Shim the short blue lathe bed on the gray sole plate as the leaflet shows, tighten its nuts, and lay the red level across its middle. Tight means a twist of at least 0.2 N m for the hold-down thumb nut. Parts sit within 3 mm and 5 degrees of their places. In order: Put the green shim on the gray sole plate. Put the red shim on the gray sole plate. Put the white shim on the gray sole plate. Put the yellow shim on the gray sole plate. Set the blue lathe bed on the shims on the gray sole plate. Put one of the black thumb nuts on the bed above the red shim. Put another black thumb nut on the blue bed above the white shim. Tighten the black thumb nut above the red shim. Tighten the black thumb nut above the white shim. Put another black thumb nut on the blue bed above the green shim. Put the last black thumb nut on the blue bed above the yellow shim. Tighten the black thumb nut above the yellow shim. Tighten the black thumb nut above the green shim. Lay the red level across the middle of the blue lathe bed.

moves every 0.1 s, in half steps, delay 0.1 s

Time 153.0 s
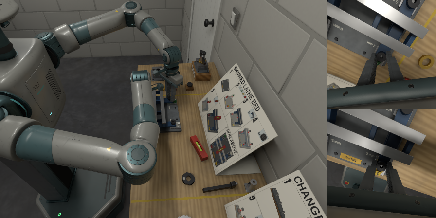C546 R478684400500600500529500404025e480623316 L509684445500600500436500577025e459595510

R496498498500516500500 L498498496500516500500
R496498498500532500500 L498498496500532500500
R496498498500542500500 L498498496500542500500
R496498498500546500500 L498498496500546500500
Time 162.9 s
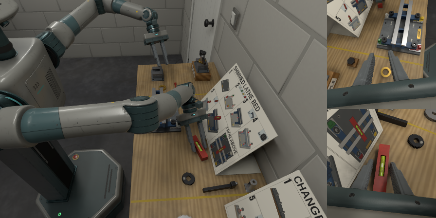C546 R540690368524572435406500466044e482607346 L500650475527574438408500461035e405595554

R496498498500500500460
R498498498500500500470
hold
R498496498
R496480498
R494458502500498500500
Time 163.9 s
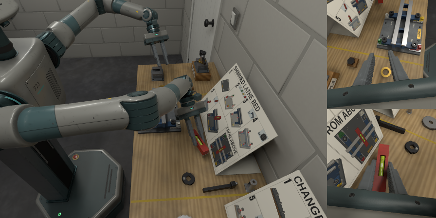C546 R538676371531572438410501456028e482595341 L500650475527574438408500461035e405595554

R444416566500444500500
R437438576498440502500
R431458582498438502500e486444500
R427472586498436500500
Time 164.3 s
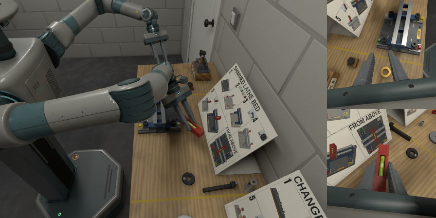C546 R528664384550572452431500428028e479583339 L500650475527574438408500461035e405595554

R425480589500434500500
R423484589500434500500
R421486591500436502500
R419486593500438500500
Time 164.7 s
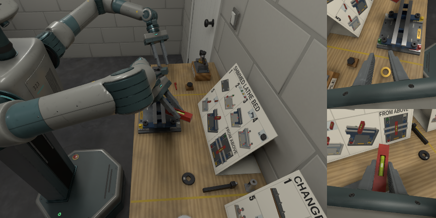C546 R516661399565572475464500407028e477577339 L500650475527574438408500461035e405595554

R417488593500440500500e493482524
R417492591500444500500e493484528
R425496581500454500500e493488534
R434500568500466500500e495498538
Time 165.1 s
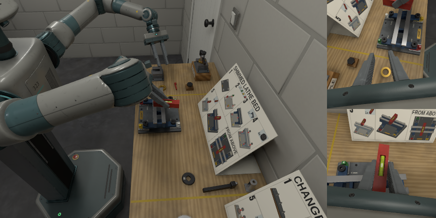C546 R502661415570572497496500400028e476574344 L500650476527574438408500461035e405595554

R452504548500480500500e497504534
R465506533e501510528
R480506515e501508518
hold
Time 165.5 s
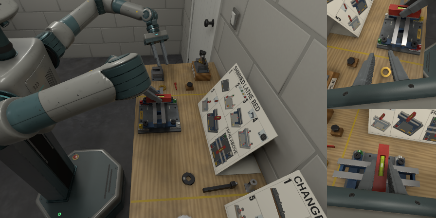C546 R495662422569572504505500400028e476575349 L500650476527574438408500461035e405595554

R496498498
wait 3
R498504500502498500500
R498510500
R498516500
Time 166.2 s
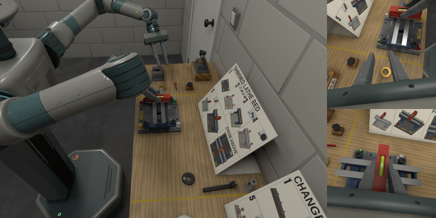C546 R495663423569572504506500400028e476576349 L500650476527574438408500461035e405595554

R498516498
R498514498
R498510498
R498506498
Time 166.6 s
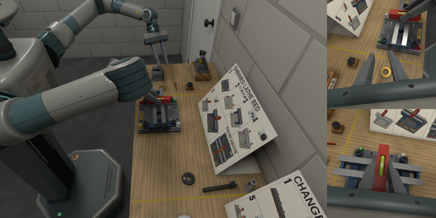C546 R495666423569572505506501400028e477578350 L500650476527574438408500461035e405595554

R498502498
hold
hold
hold
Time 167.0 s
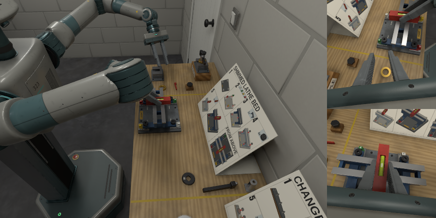C546 R495667423569572505506500400028e477579350 L500650475527574438408500461035e405595554

R498498498500498500540
R498498498500498500540
R498500498500500500540
hold
R498500498
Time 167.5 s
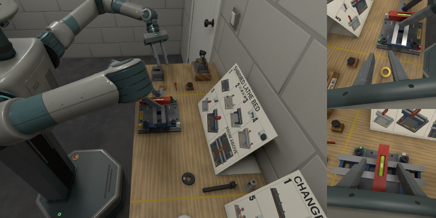C546 R495667423569572505507500400078e477579350 L500650475527574438408500461035e405595554

hold
R498488496
R498472498
R492444494e488460490
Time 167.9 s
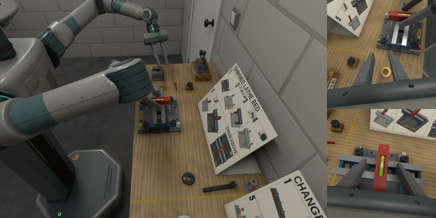C546 R495667423569572505506500400078e477578350 L500650476527574438408500461035e405595554

R480418491e481438483
R455404481e475426481
R427412468e473430483
R413428463e474440491
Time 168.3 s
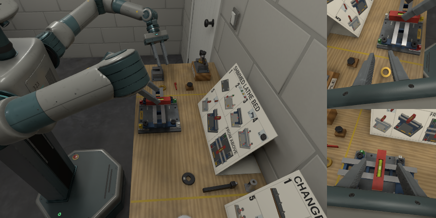C546 R491653421569572505506501400078e473567347 L500650475527574438408500461035e405595554

R415448463e478454497
R431462470e482466501
R449476478
R469486485
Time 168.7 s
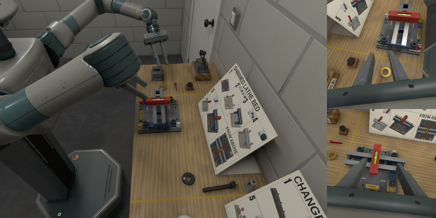C546 R478645416569572505507501400078e469559346 L500650475527574438408500461035e405595554

R484492491
hold
hold
hold
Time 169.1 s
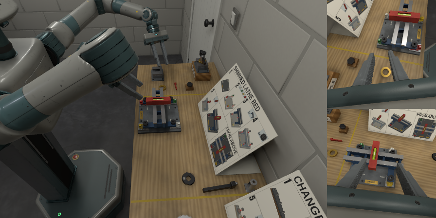C546 R475643414569572505506501400078e469558346 L500650475527574438408500461035e405595554

hold
hold
hold
hold
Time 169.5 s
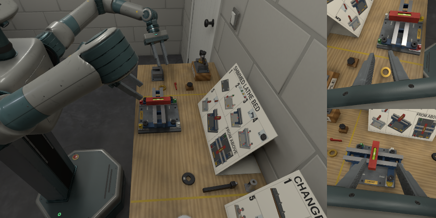C546 R475643414569572505506500400078e469558346 L500650475527574438408500461035e405595554

hold
hold
hold
hold
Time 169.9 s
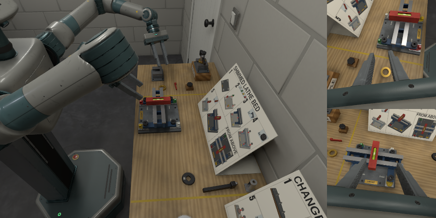C546 R475643414569572505506500400078e469558346 L500650475527574438408500461035e405595554

done
